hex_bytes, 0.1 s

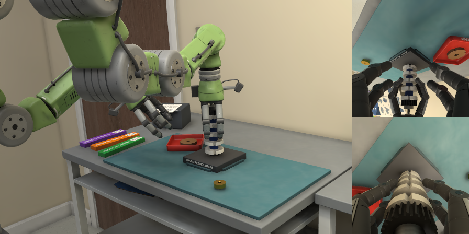R 77 371 1170, 0 100 0, -2 0 -100, 41, tips 19 -29 146, 18 28 147, -18 27 146, -18 -28 146. L -61 344 1173, 62 79 0, 0 0 100, 65, tips 18 40 146, 18 -40 147, -18 -40 147, -18 40 147. Base. Camera 1353, -2 27 96, 100 7 0

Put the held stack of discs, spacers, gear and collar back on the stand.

8007FE775800800800A588007EF8008008008008008138008007EE8008008008008008008007C4800800800800800800800800800800800800800800800
